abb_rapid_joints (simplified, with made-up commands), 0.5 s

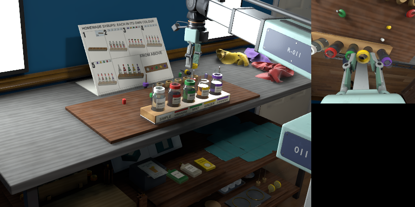R joints 103 95 117 118 0 -95 -25, -104 -674 181, 0 0 -100, -98 -21 0, 37. Torso joints 655. Base. Camera 900 277 588, -60 -69 -39, -77 64 5
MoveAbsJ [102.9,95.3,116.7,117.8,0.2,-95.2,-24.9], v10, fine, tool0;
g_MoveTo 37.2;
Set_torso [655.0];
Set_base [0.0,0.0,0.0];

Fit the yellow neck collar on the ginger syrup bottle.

MoveAbsJ [105.7,95.1,108.0,109.1,-0.1,-95.2,-27.7], v80, fine, tool0;
g_MoveTo 0.0;
